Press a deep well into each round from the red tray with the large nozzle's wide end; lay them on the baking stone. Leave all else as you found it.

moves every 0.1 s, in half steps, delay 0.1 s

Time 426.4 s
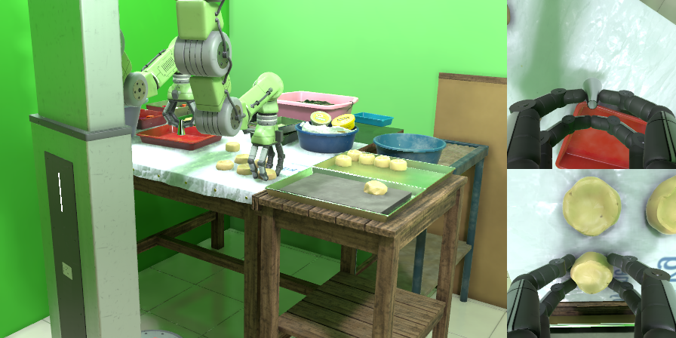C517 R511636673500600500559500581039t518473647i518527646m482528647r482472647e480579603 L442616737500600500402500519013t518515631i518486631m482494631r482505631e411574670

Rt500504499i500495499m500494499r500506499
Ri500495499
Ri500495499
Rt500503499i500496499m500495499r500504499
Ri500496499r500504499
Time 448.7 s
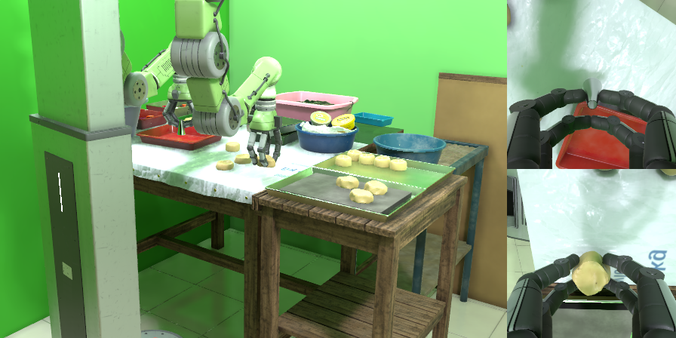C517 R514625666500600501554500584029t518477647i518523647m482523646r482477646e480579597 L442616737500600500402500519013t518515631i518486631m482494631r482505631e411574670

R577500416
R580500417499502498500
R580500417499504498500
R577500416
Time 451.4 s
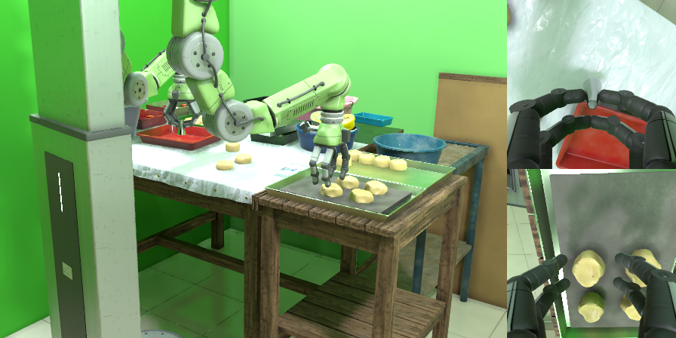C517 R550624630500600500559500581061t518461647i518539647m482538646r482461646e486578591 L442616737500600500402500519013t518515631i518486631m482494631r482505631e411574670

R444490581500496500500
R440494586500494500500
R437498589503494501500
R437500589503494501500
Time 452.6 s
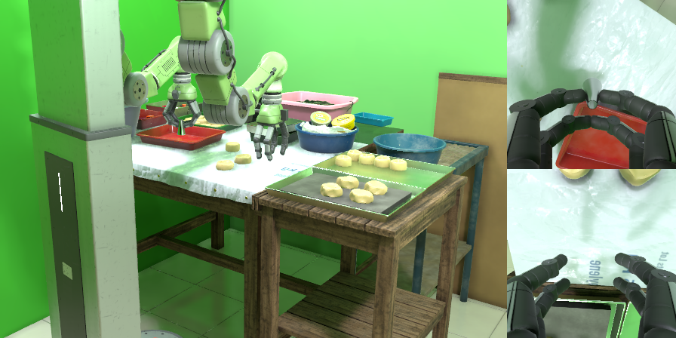C517 R511623687501600499550501587061t518461647i518539647m482538646r482461646e484573616 L442616737500600500402500519013t518515631i518486631m482494631r482505631e411574670

R439498588503494501500
R438498587
R442498582503496501500
R449498574503496501500
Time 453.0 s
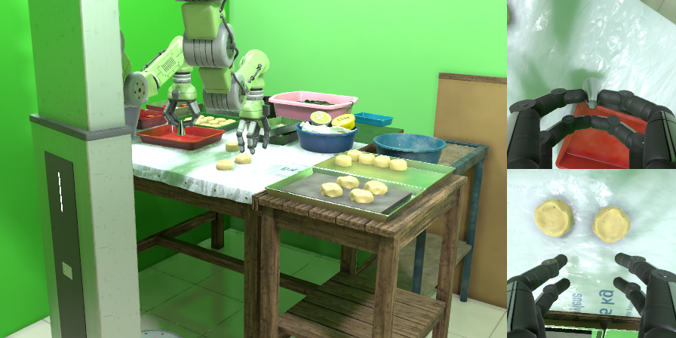C517 R497623708501600499547501588061t518461647i518539647m482538646r482461646e482566631 L442616737500600500402500519013t518515631i518486631m482494631r482505631e411574670

R462498555
R476498536503498501500
R491498516
R497498504
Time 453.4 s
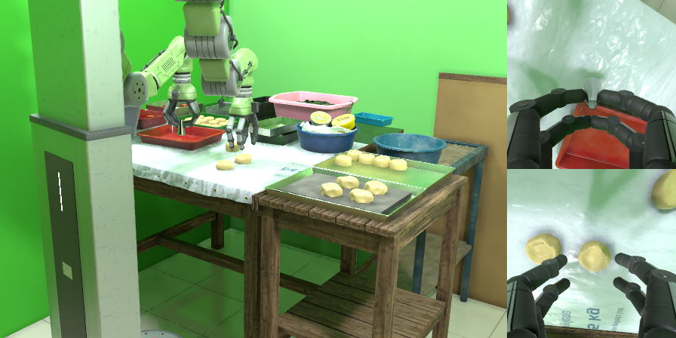C517 R492623715500600499546500589061t518461647i518539647m482538646r482461646e480560639 L442616737500600500402500519013t518515631i518486631m482494631r482505631e411574670

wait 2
R501498497
hold
R503498496
hold
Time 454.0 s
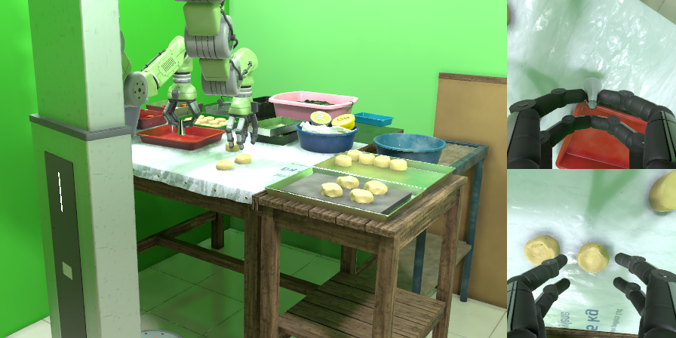C517 R492623715500600500546500589061t518461647i518539647m482538646r482461646e480561639 L442616737500600500402500519013t518515631i518486631m482494631r482505631e411574670

hold
hold
R501510497t500502500i500497500m500497500r500503500
R500524500t500504500i500494500m500494500r500506500
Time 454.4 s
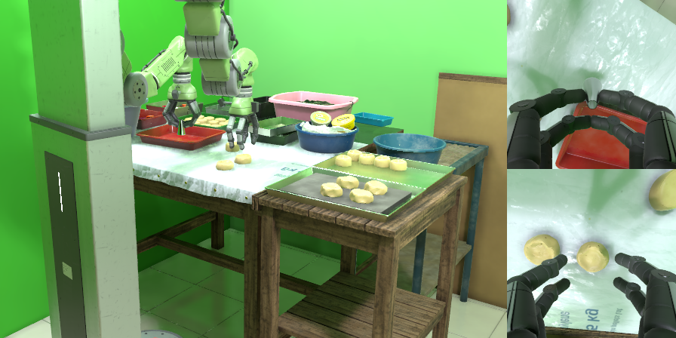C517 R493623715500600500546500589061t518461647i518539647m482538646r482461646e480561639 L442616737500600500402500519013t518515631i518486631m482494631r482505631e411574670

R500534500t500502500i500498500m500498500r500502500
R499536503
R500534500
R499528498t500503500i500497500m500497500r500503500
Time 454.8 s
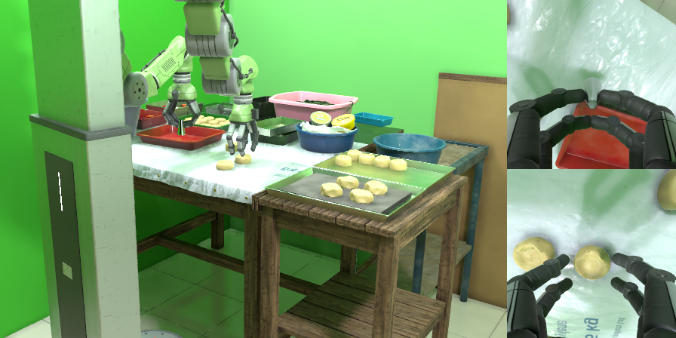C517 R493631716500600499546501589056t518464647i518536647m482535646r482464646e480560640 L442616737500600500402500519013t518515631i518486631m482494631r482505631e411574670

R500524496t500509500i500491500m500491500r500509500
R500520496t500502500i500497500m500498500r500503500
R501512497t500504499i500494499m500494499r500506499
Rt500504500i500496500m500497500r500503500
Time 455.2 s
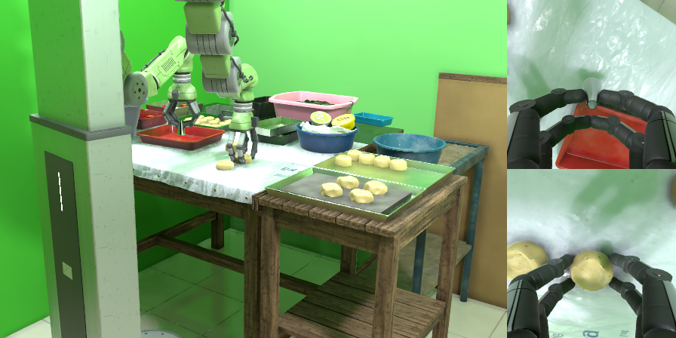C517 R493636715500600500546500589046t518469647i518531647m482531646r482469646e481559641 L442616737500600500402500519013t518515631i518486631m482494631r482505631e411574670

Ri500495500m500496500r500504500
Rt500504501m500496501r500504501
Rt500502500m500497500r500503500
Rt500504499i500494499m500494499r500506499
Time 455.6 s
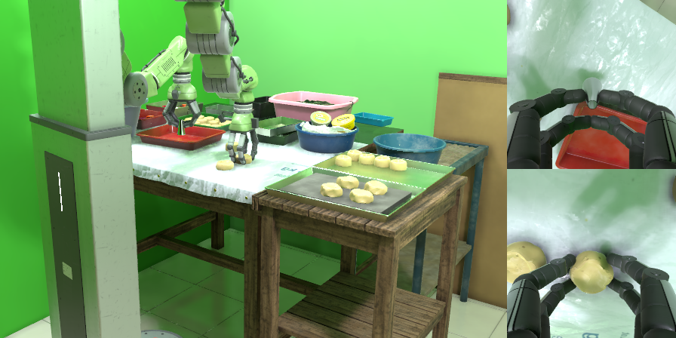C517 R493636716500600500546500589038t518473647i518527647m482528647r482472647e481559640 L442616737500600500402500519013t518515631i518486631m482494631r482505631e411574670

Rt500505499i500493499m500494499r500506499
Rt500504499i500494499
Rt500503499i500495499m500495499r500505499
Rt500503499
Rt500502500i500498500m500498500r500502500
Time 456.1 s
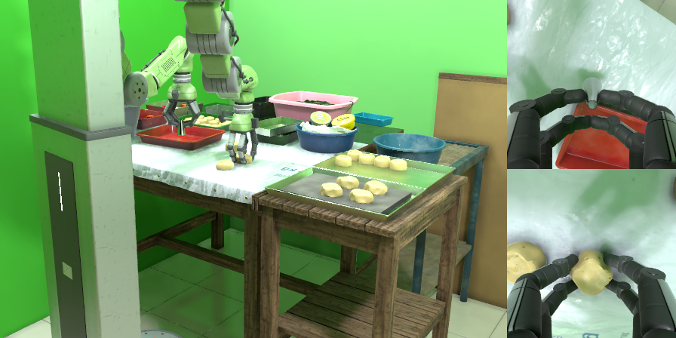C517 R493636716500600500546500589030t518477646i518523646m482524646r482476646e481559640 L442616737500600500402500519013t518515631i518486631m482494631r482505631e411574670

Rt500501500
Ri500499500m500499500
R499496498m500499500r500501500
R499484498
R501470497
R501462497
R500464496i500500501m500499500
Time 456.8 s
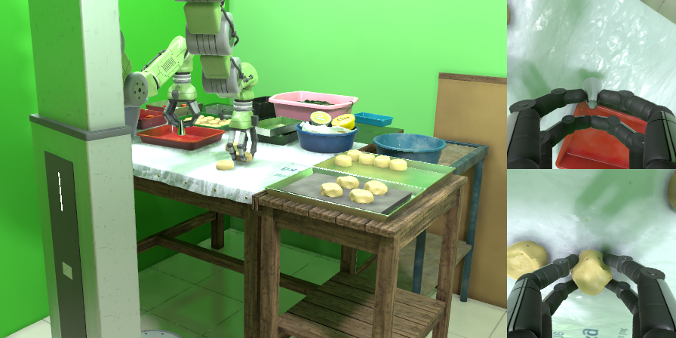C517 R493632716500600500546500589030t518477646i518523646m482524646r482476646e480560639 L442616737500600500402500519013t518515631i518486631m482494631r482505631e411574670

R499476498r500501500
hold
Ri500499499
hold
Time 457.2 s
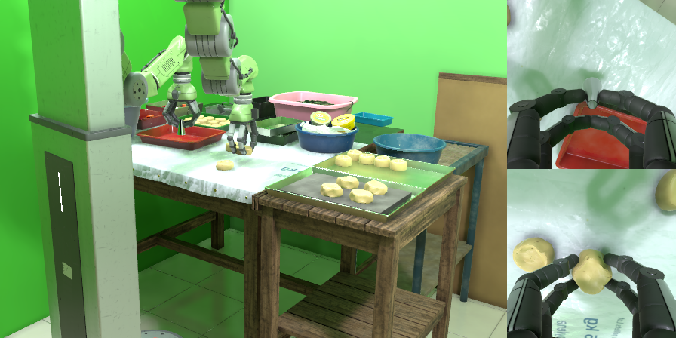C517 R493629716500600500546500589031t518477646i518524647m482524646r482476646e480560639 L442616737500600500402500519013t518515631i518486631m482494631r482505631e411574670

R502496495
R508488486
R519480476
R539480455500504500500
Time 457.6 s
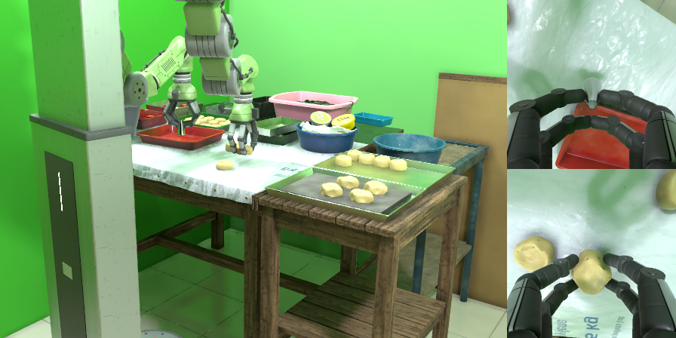C517 R494627714500600500546500589031t518477646i518523646m482524646r482476646e481562637 L442616737500600500402500519013t518515631i518486631m482494631r482505631e411574670

R560488435500506500500
R571494422500506500500
R575498417498506501500
R577500416498506501500
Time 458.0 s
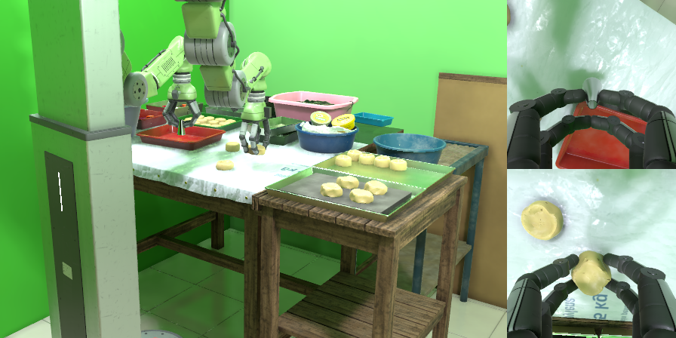C517 R509625698500600501550500587031t518477646i518523646m482524646r482476646e485569625 L442616737500600500402500519013t518515631i518486631m482494631r482505631e411574670

R576500415497506499500
R576500415499506498500
R577500416499506498500
R577500416497506499500
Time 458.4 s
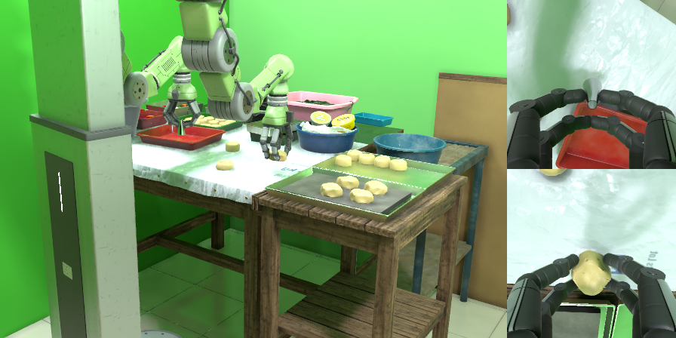C517 R523625683500600501553499585031t518477646i518523646m482524646r482476646e488574613 L442616737500600500402500519013t518515631i518486631m482494631r482505631e411574670

R577498416497506499500
R575500417499506498500
R569500423500506500500
R556502440498506501500
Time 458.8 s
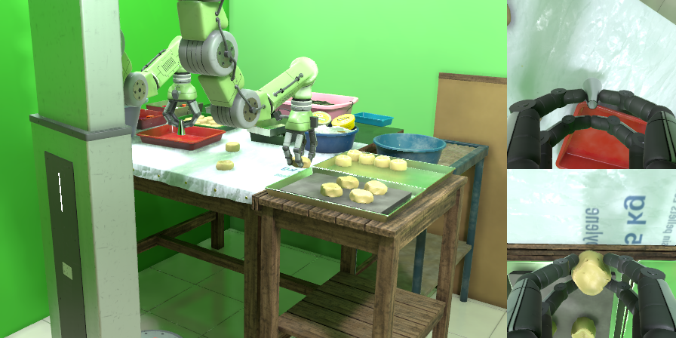C517 R539625665500600501557499583031t518477646i518523646m482524646r482476646e491576605 L442616737500600500402500519013t518515631i518486631m482494631r482505631e411574670

R541508454497504499500
R531512465
R523518471r500500499
R514524483t500496500i500503500m500503500r500497500
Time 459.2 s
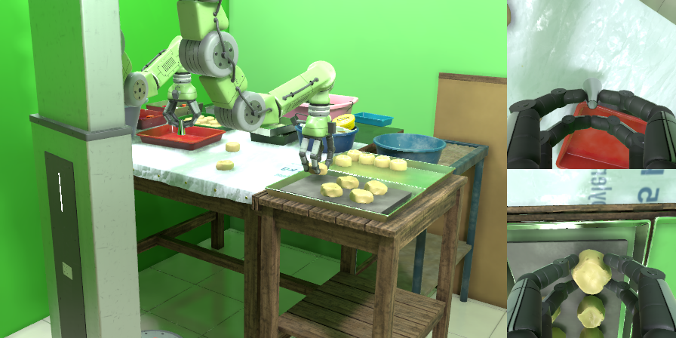C517 R548627656500600500558500581031t518477646i518523646m482524646r482476646e493576603 L442616737500600500402500519013t518515631i518486631m482494631r482505631e411574670

R505524493t500490500i500510500m500509500r500491500
R501516497t500486500i500514500m500513500r500487500
Ri500512500m500511500
Rr500493500
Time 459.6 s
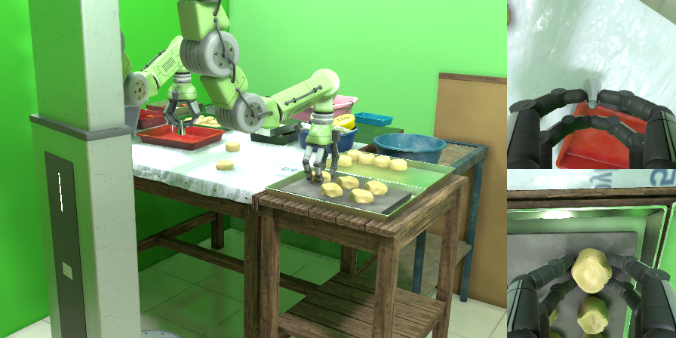C517 R549632655500600500558500581052t518466646i518533646m482533646r482467646e493576602 L442616737500600500402500519013t518515631i518486631m482494631r482505631e411574670

hold
hold
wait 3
R497498499
hold
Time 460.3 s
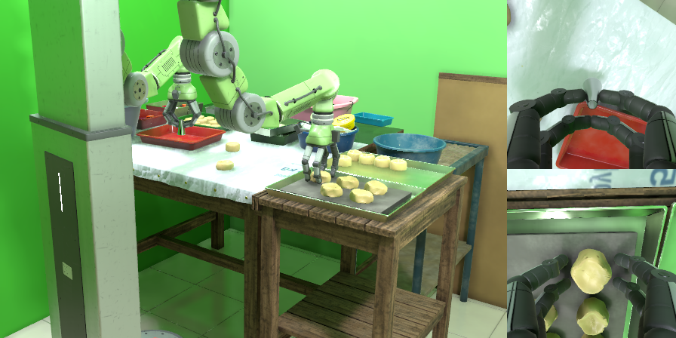C517 R549631655500600500558500581060t518462646i518538646m482537646r482463646e493576602 L442616737500600500402500519013t518515631i518486631m482494631r482505631e411574670

hold
hold
R499484498t500499500i500501500m500502500r500498500
R497470499
R490464503
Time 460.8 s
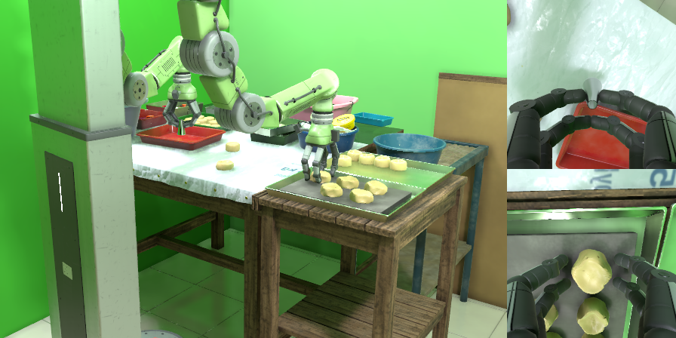C517 R549629655500600500558500581060t518462646i518538646m482538646r482462646e493576602 L442616737500600500402500519013t518515631i518486631m482494631r482505631e411574670

R480468509
R458476523500498500500
R435484536500496500500
R418490545500492500500
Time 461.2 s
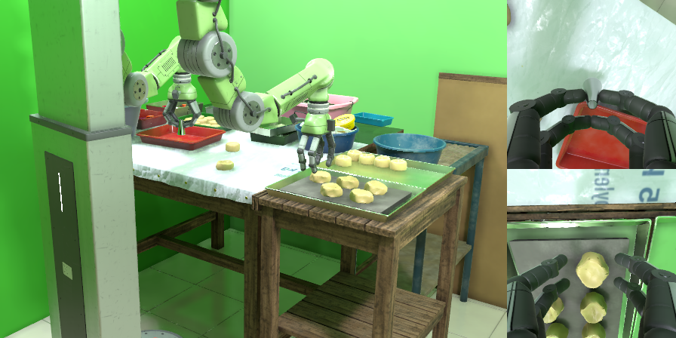C517 R542624659500600500558500582061t518461646i518538646m482539646r482461646e490576603 L442616737500600500402500519013t518515631i518486631m482494631r482505631e411574670

R412494551500490500500
R410498552501488502500
R410498552501490502500
R409500550501492502500
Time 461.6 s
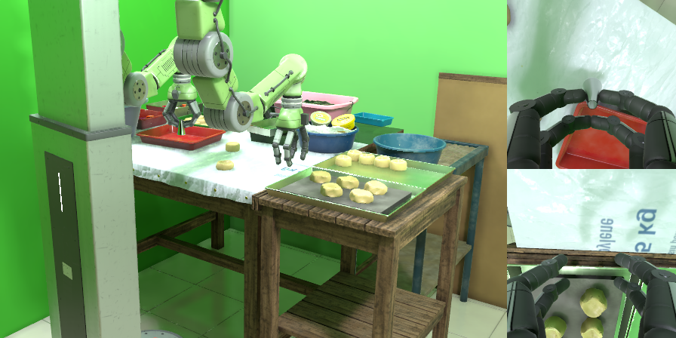C517 R524623670501600500551500586061t518461646i518538646m482539646r482461646e484577605 L442616737500600500402500519013t518515631i518486631m482494631r482505631e411574670

R410500552501490502500
R409500550501490502500
R409500550501492502500
R410500552501492502500
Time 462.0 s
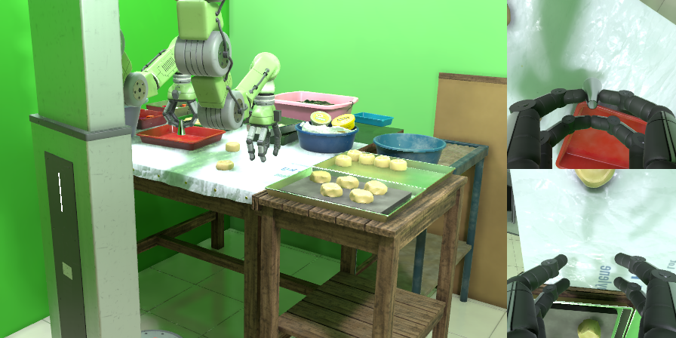C517 R504623681501600499545500589061t518461646i518538646m482539646r482461646e480576611 L442616737500600500402500519013t518515631i518486631m482494631r482505631e411574670

R412500551501490502500
R416500546501490502500
R425498542503492501500
R444498531503494501500
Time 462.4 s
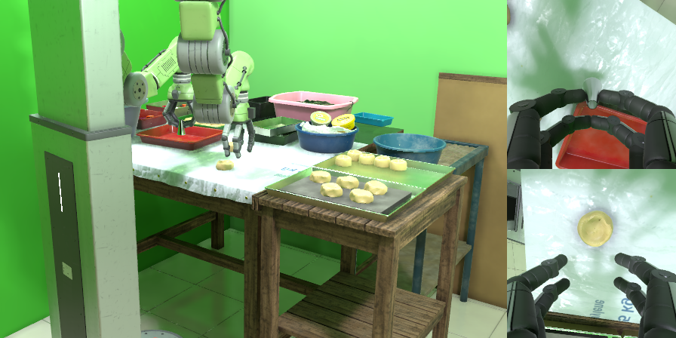C517 R486623692500600499539501592061t518461646i518538646m482539646r482461646e475574618 L442616737500600500402500519013t518515631i518486631m482494631r482505631e411574670

R464498518
R483498507
hold
hold
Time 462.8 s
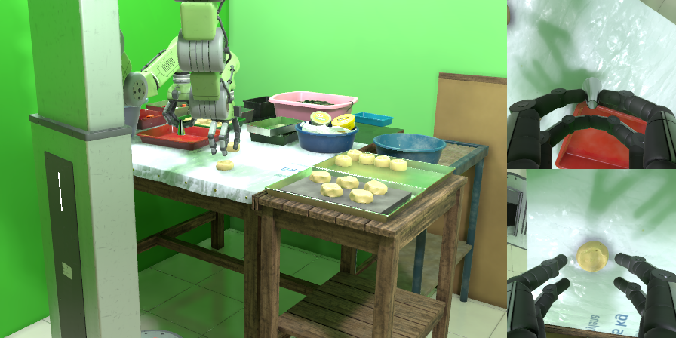C517 R479623696500600500538500593061t518461646i518538646m482539646r482461646e474573620 L442616737500600500402500519013t518515631i518486631m482494631r482505631e411574670

hold
hold
R499512498t500502500i500498500m500497500r500503500
R498524501t500503500i500495500m500495500r500505500
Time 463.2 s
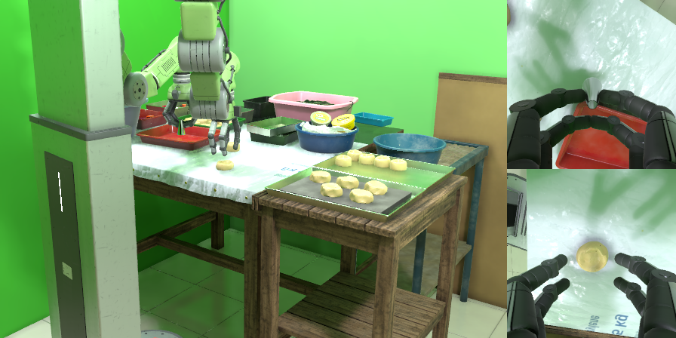C517 R479623696500600500538500593061t518461646i518538646m482539646r482461646e474573620 L442616737500600500402500519013t518515631i518486631m482494631r482505631e411574670

R498534501t500502500i500498500m500498500r500502500
R498538501t500503500i500496500m500496500r500504500
R499536498t500500501i500501500m500501500r500499500
R501530497t500502500i500498500m500497500r500502500
